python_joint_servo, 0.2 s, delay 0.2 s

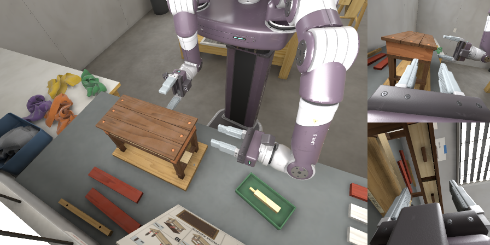R joints -30 46 63 87 21 -106 -84, 464 -45 174, 99 17 1, -1 0 100, 88. L joints 29 83 4 70 -108 -98 -158, 498 193 176, 17 -99 0, -99 -17 0, 46. Torso joints 845. Base. Camera 772 357 680, -41 -45 -79, -60 79 -14
right.servo_j([-0.525, 0.804, 1.107, 1.512, 0.372, -1.844, -1.470])
right.gripper.move(0.088)
left.servo_j([0.510, 1.444, 0.070, 1.219, -1.888, -1.702, -2.754])
left.gripper.move(0.046)
torso.move(0.845)
base.move(0.000, 0.000, 0.000)

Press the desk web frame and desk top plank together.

finish()
